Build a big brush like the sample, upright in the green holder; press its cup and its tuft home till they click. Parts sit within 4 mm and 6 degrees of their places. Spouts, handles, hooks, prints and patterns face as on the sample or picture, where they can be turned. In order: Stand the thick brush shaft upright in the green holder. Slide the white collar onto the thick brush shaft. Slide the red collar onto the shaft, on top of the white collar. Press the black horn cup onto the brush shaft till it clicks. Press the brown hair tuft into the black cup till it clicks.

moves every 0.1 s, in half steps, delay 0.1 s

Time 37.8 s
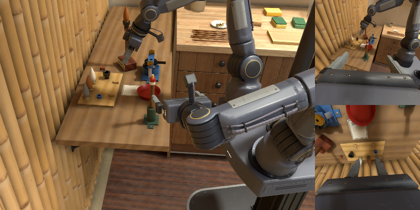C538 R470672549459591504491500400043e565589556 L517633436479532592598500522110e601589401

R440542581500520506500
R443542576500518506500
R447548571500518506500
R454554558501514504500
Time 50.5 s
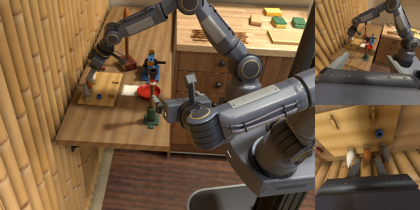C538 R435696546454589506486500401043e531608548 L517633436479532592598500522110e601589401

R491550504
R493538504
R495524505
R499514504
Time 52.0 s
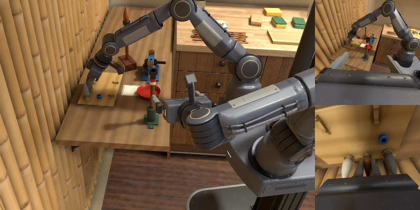C538 R433705546454589506486500401019e526613547 L517633436479532592598500522110e601589401

R501482502
R501460502500500500495
R504444499
R517428492500498500500
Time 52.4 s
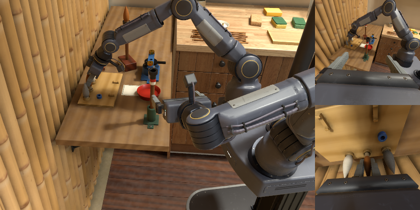C538 R433700546454589506486500401018e528611547 L517633436479532592598500522110e601589401

R531420483500494500500
R551424472500490500500
R566436461500488500500
R574448455499486498500
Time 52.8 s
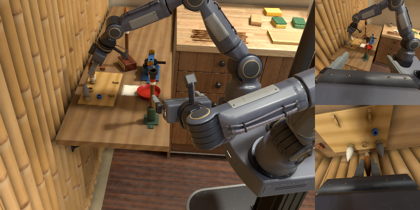C538 R439684542454589505490500400017e538601548 L517633436479532592598500522110e601589401

R576450454499484498500
R577450452500484500500
R576452454500486500500
R576454456499486498500
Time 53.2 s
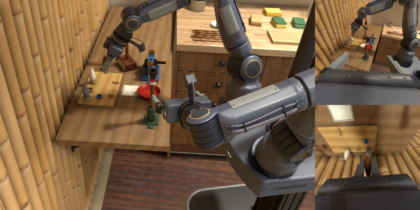C538 R458670530453589499502500400017e557590550 L517633436479532592598500522110e601589401

R578450454499484498500
R578450452500484500500
R578452454500486500500
R578450454500486500500
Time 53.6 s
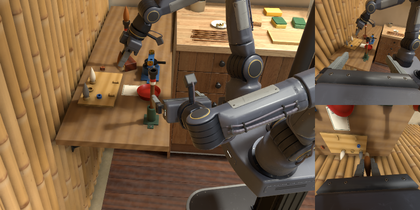C538 R472661521454589495512500401017e569586553 L517633436479532592598500522110e601589401

R576450454501484498500
R576454456499486498500
R574456455498486499500
R566468461500488500500
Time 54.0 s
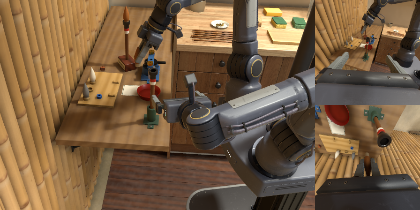C538 R489650511455589490523500403017e581586559 L517633435479532592598500522110e601589401

R553484470500490500500
R531504483
R514514493499496498500
R504512499
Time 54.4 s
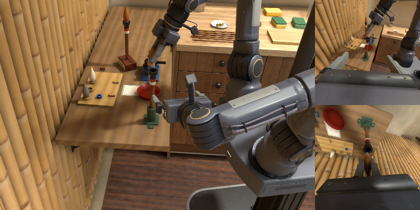C538 R500646503456589487530500404017e586586563 L517633436479532592598500522110e601589401

R501506502500500500500
hold
hold
hold
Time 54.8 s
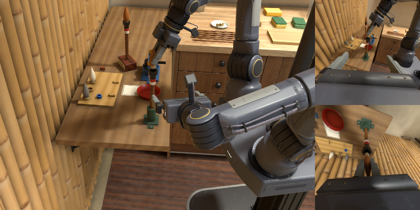C538 R500647503457589486530500405017e586586563 L517633436479532592598500522110e601589401

R503506503
R503510503
R503512503
R501514504
R501514504
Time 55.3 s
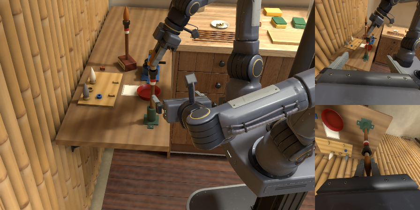C538 R501649503456589486530500405017e586586563 L517633436479532592598500522110e601589401

R501514504
R501510502
R501508502
hold
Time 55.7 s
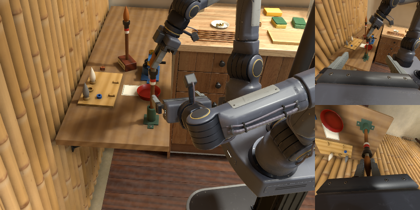C538 R501651503457589486530500405017e586586563 L517633436479532592598500522110e601589401

hold
hold
R501512504500500500490
R501520504
